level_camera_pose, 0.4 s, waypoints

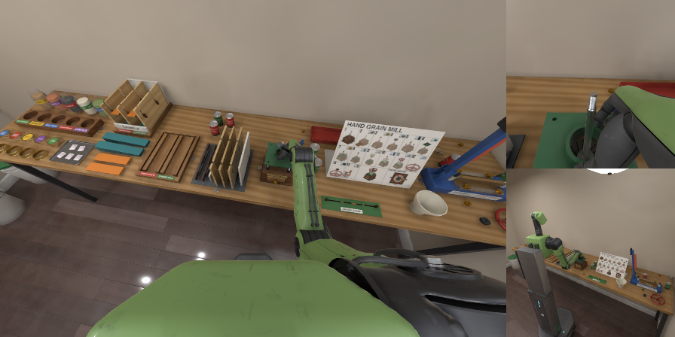R 136 641 489, -39 89 24, 52 0 85, 34, tips 14 13 124, 14 80 125, 6 45 63, -10 43 56. Base. Head 0 58. Camera 803, 0 85 53, 100 0 0
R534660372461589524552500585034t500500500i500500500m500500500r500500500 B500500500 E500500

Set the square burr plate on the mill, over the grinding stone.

R534661372461589524552500585019t503523496i503477496
